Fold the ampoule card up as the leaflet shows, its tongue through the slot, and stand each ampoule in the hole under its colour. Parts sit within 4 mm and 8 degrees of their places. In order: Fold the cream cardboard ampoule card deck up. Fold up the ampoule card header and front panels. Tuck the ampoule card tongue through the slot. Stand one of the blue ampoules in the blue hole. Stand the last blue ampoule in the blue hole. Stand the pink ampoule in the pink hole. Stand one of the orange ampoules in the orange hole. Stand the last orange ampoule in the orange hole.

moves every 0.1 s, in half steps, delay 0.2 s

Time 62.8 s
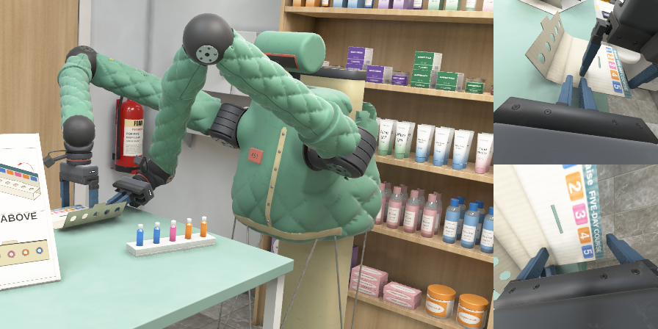C511 R394615637504600497421505561110e364520754 L413612632445542427420500560013e479493599

R523430483500500503500e510468484
R542434469501500504500e514456458
R558442456506500506500
R568452449507500507500
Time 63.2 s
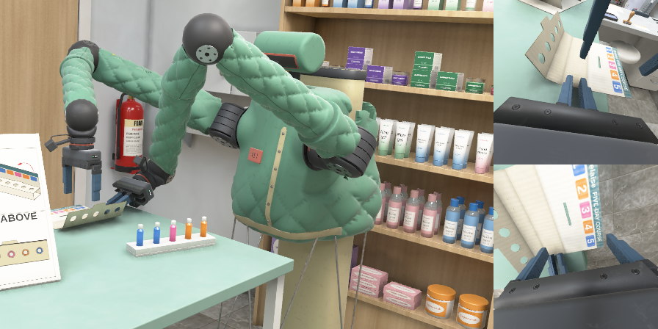C511 R397603635503600497421504561110e365515754 L413612632445542427420500560013e479493599

R569456448506500508500
R559478458e520470426
R544498470503500503500
R524518484
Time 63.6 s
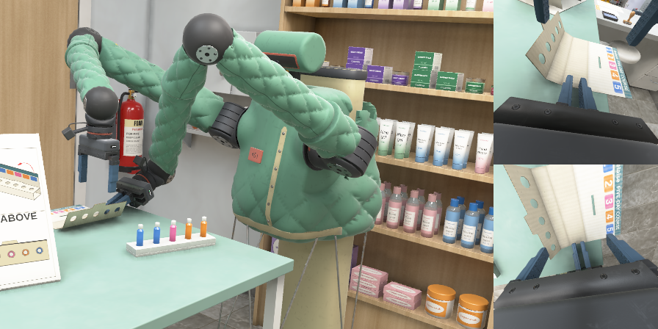C511 R408594626498600501421498561110e370505739 L413612632445542427420500560013e478493599

R511528494
R501530501
R499524501
R500516500
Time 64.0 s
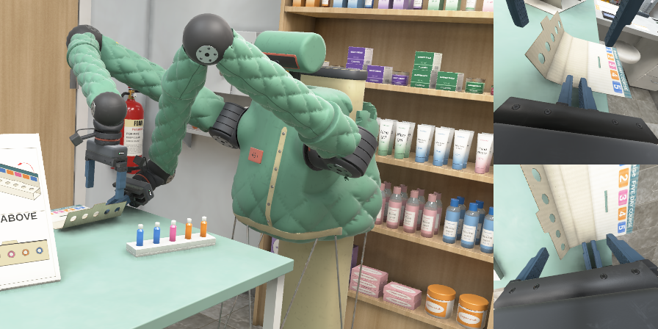C511 R414598622497600503421496561110e371503731 L413612632445542427420500560013e478493599

R503510500
R503504500
hold
hold
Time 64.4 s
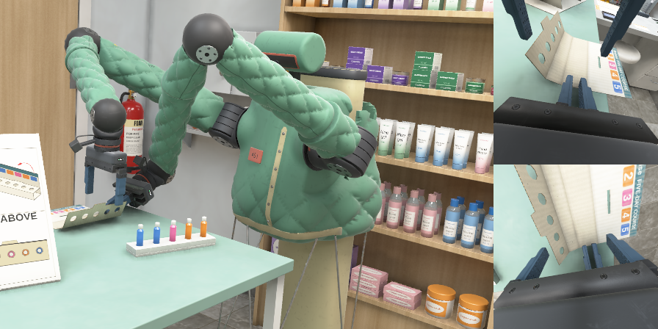C511 R414601622497600502421496561110e370505730 L413612632445542427420500560013e478493599

R483512514499500499500
R465526527497500497500
R455534537496500496500e480536551
R455534537496500496500
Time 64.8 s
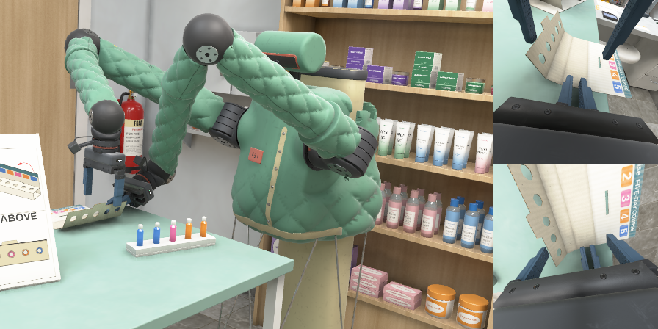C511 R412603624498600502421497561110e370506732 L413612632445542428420500560013e478493599

R458532534496500496500
R458534534499500496500
R456534535499500496500
R452544537
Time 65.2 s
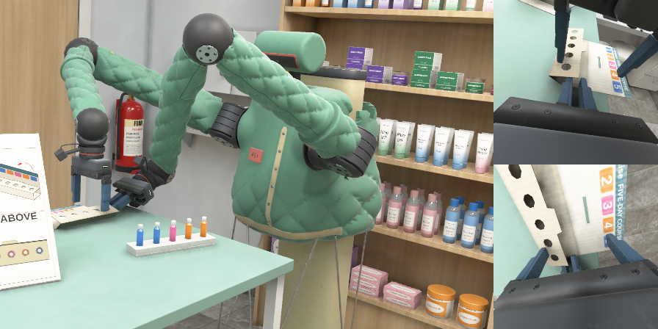C511 R403609630502600498421503561110e366513744 L413612632445542427420500560013e478493599

R463544528504500504500
R482542516508500508500
R493536507e501490467
R493530507
